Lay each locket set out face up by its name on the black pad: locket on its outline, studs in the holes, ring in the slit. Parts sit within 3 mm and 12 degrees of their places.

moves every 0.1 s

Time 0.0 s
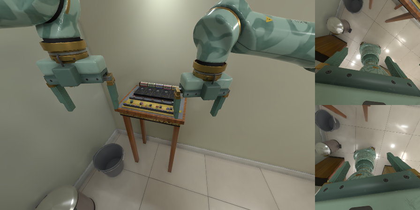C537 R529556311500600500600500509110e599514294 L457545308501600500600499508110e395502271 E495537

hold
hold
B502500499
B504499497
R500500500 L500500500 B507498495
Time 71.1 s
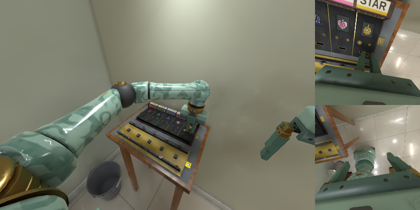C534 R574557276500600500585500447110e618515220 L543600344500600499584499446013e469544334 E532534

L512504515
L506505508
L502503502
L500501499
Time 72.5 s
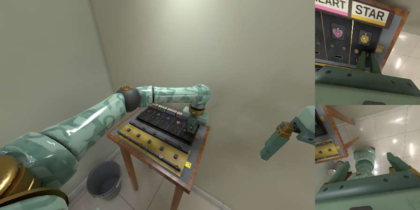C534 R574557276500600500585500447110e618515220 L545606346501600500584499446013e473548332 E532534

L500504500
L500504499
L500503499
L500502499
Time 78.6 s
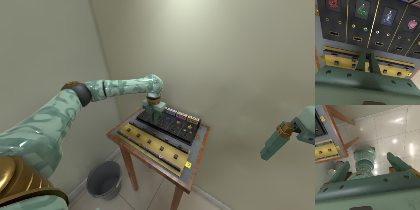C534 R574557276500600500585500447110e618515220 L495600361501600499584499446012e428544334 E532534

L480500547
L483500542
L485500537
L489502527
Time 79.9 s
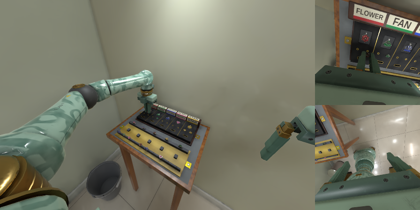C534 R574557276500600500585500447110e618515220 L486602384501600500584499446012e432547335 E532534

L500508499
L500508500
L500506500
L500504499
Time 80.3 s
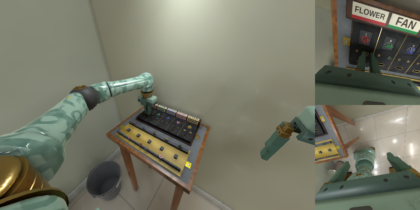C534 R574557276500600500585500447110e618515220 L486605384501600500584499446012e433548335 E532534

L500504499
L500504499
L500504500
L500503500
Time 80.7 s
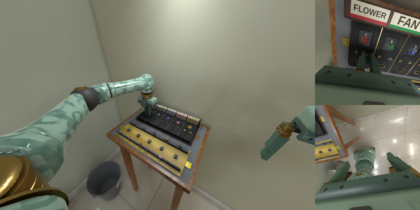C534 R574557276500600500585500447110e618515220 L486607385501600500584499446012e433549335 E532534

L500502499
L500501499
hold
hold
L500499499500500500510
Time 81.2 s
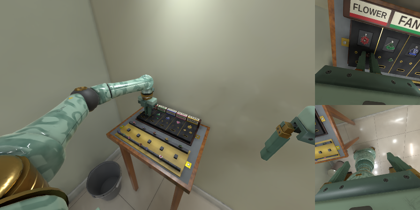C534 R574557276500600500585500447110e618515220 L486608384501600500584499446012e433550335 E532534

L500499499500500500504
hold
L499495500
L499491499500500500510
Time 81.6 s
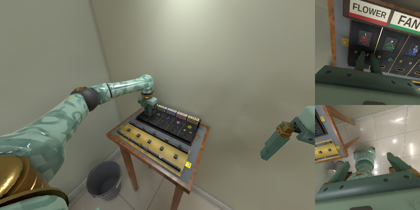C534 R574557276500600500585500447110e618515220 L486607384501600500584499446016e433549335 E532534

L496486495
L492483489
L485487479
L480494470
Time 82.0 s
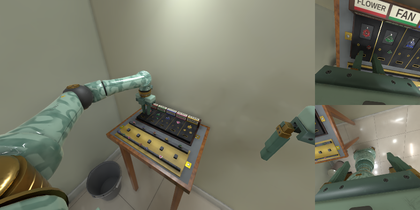C534 R574557276500600500585500447110e618515220 L483601380501600500584500446026e426547333 E532534

L475498464
L473499460
L471499458
L470500457
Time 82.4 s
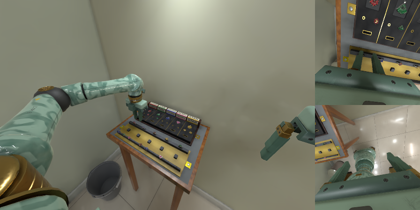C534 R574557276500600500585500447110e618515220 L472601364501600501584500446026e409546326 E532534

L471500457
L472500459
L476503465
L481506472499500500500
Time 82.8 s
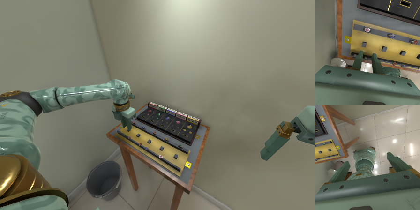C534 R574557276500600500585500447110e618515220 L460601348501600501584500446026e395545315 E532534

L489508483
L495507493
L498505498
L499502499
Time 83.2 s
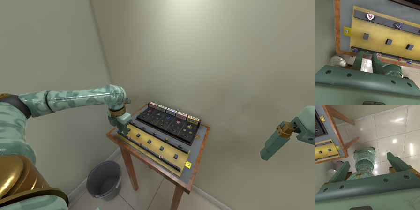C534 R574557276500600500585500447110e618515220 L457604343501600500584500446026e391545312 E532534

hold
hold
hold
L500503500
L500506499
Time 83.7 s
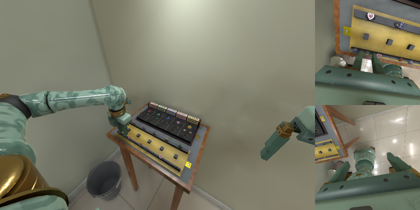C534 R574557276500600500585500447110e618515220 L457605343501600500584500446026e391545312 E532534

L500507499
L500506499
L499505500
hold
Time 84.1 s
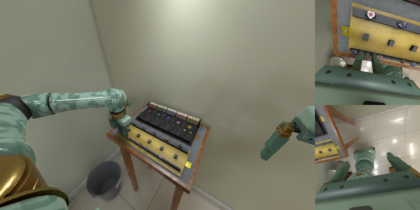C534 R574557276500600500585500447110e618515220 L457608343501600500584500446026e392546312 E532534

hold
L500500499500500500484
hold
hold
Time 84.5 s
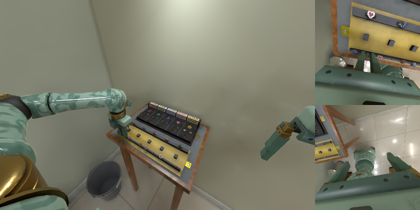C534 R574557276500600500585500447110e618515220 L457608343501600500584499446016e392546312 E532534

L500500500
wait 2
L500494500500500500490
L500487500
L503482503
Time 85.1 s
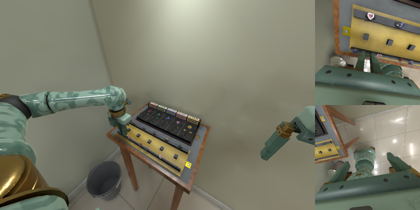C534 R574557276500600500585500447110e618515220 L457604343501600500584499446016e391545312 E532534

L508482508
L516487516
L524493523
L529497528
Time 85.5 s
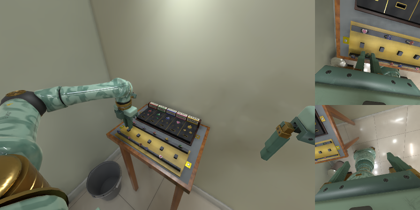C534 R574557276500600500585500447110e618515220 L465600351501600499584499446016e398545318 E532534

L532499531e533499524
L533500533
L534500534
L534500534
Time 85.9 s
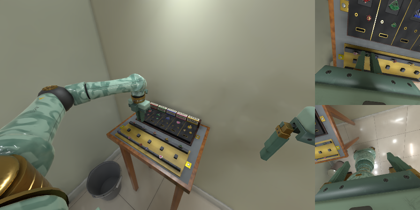C534 R574558276500600500585500447110e618515220 L479600365501600499584499446016e414546328 E532534

L533500533
L530500530
L526500526
L520502519
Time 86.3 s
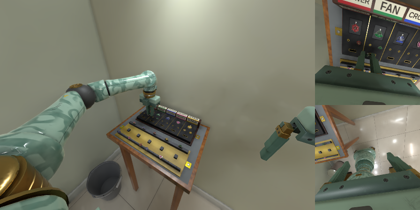C534 R574558276500600500585500447110e618515220 L491600377501600499584499446016e431546334 E532534

L513504513
L506504507
L502503502
hold
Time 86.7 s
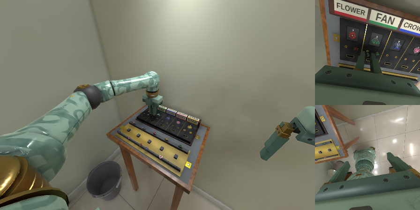C534 R574558276500600500585500447110e618515220 L494602380501600500584499446016e436548335 E532534

hold
L499500500
hold
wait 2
L499504499
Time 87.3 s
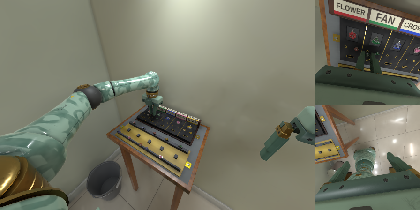C534 R574558276500600500585500447110e618515220 L494602380501600500584499446016e436548335 E532534

L499508499
L500508500
L500506500
L500504499
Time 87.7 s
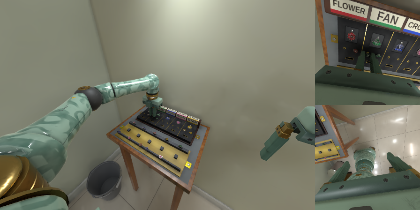C534 R574558276500600500585500447110e618515220 L494605380501600500584499446016e436549335 E532534

L499503499
L500504500
L500505500
L500504500
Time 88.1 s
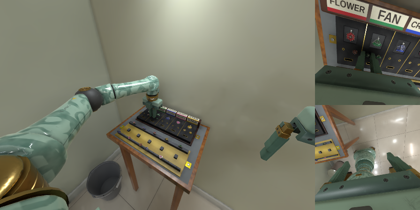C534 R574558276500600500585500447110e618515220 L494607380501600500584499446016e436550335 E532534

L500502499
hold
hold
hold
L499500500500500500510
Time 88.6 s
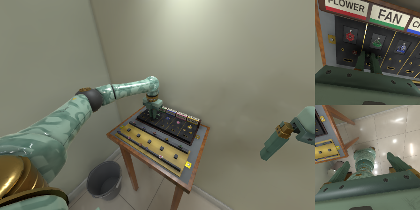C534 R574558276500600500585500447110e618515220 L494608380501600500584499446016e436551335 E532534

L499500500500500500504
hold
hold
L500497499
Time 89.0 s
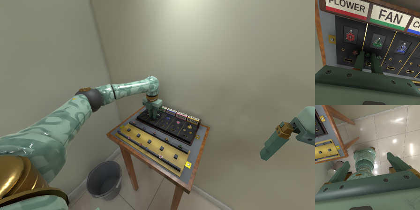C534 R574558276500600500585500447110e618515220 L494608380501600500584499446020e436551335 E532534

L500493499
L498488497500500500506
L495484492
L489485484
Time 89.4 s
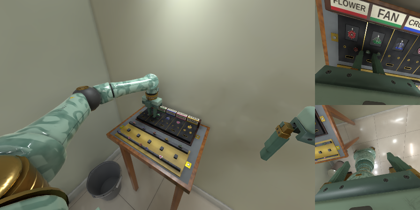C534 R574558276500600500585500447110e618515220 L493604378501600500584499446026e434548335 E532534

L482490475
L477496467
L473499461
L472500459
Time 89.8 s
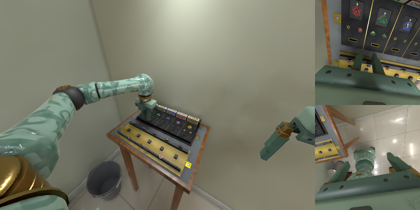C534 R574558276500600500585500447110e618515220 L484601366501600501584500446026e419547331 E532534

L472500458
L472500457
L471500457
L473502461
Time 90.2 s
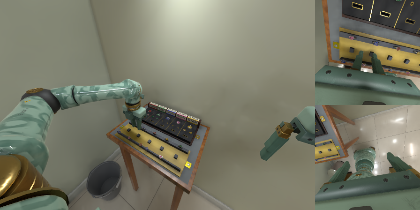C534 R574558276500600500585500447110e618515220 L472601348501600501584500446026e404546322 E532534

L478504467
L485506478
L492508489
L497507496
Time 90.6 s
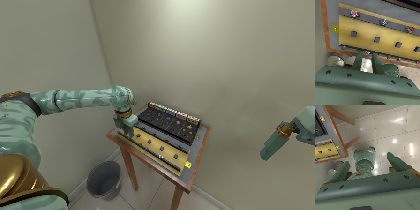C534 R574558276500600500585500447110e618515220 L465604339501600500584500446026e396546316 E532534

hold
hold
L500500499
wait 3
L500503500
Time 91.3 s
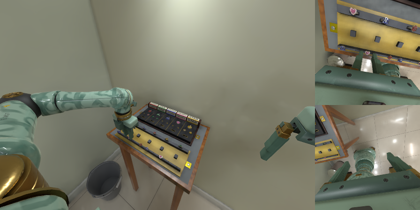C534 R574558276500600500585500447110e618515220 L465605338501600500584499446026e396546316 E532534

L500506500
L500507499
L500506499
L500504500
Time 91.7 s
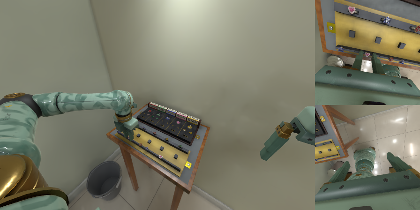C534 R574558276500600500585500447110e618515220 L465608338501600500584499446026e396547316 E532534

L500502500
hold
L500500499501500500483
hold
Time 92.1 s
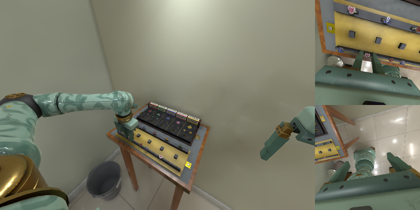C534 R574558276500600500585500447110e618515220 L466608338501600500584500446015e396547316 E532534

L499500500500500500500
hold
hold
hold
L500494499500500500490
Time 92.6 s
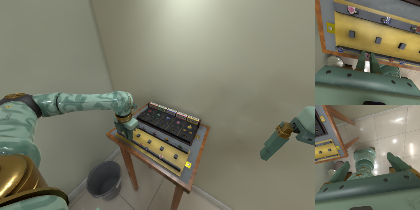C534 R574558276500600500585500447110e618515220 L465608338501600500584500446014e396547316 E532534

L501487500
L506481502
L514481505
L526487510
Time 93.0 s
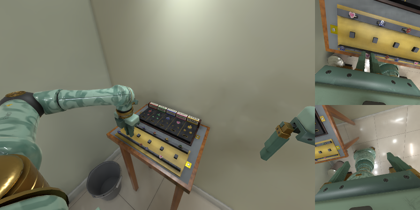C534 R574558276500600500585500447110e618515220 L468602340501600500584499446014e398546318 E532534

L537494514e535497525
L546498518
L551499520
L553500520
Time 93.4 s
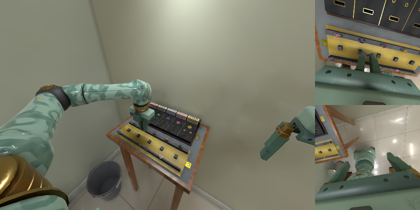C534 R574557276500600500585500447110e618515220 L486600346500600499584500446014e415545329 E532534

L553499520
L553499520
L552500520
L547500518
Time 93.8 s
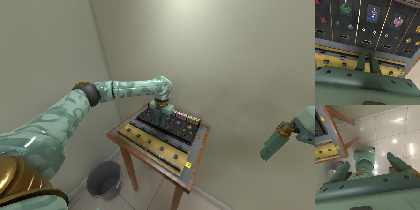C534 R574557276500600500585500447110e618515220 L509600355500600499584499446014e438545336 E532534

L541500515
L532502512
L522504509
L511504505
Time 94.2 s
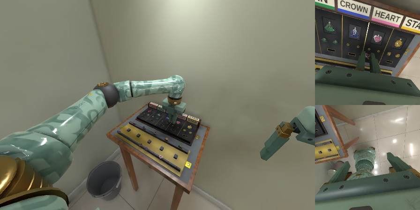C534 R574558276500600500585500447110e618515220 L522601360500600499584499446014e454546336 E532534

L503503501
L499502500
hold
hold
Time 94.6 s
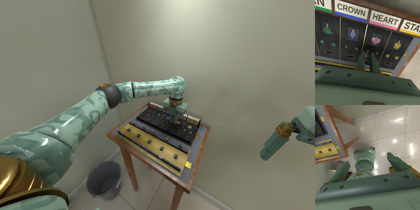C534 R574557276500600500585500447110e618515220 L523602361501600500584499446014e454547336 E532534

L500500499
hold
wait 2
L500501500500496500500
L500503500500491500500
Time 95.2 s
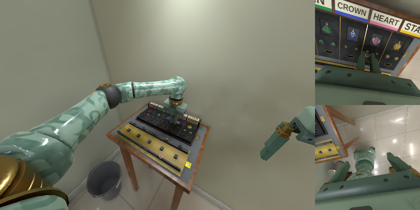C534 R574557276500600500585500447110e618515220 L523602361501600500586499449014e455547336 E532534

L500504499500490500500
L500503499500490500500
L500503499500491500500
L500503500500493500500
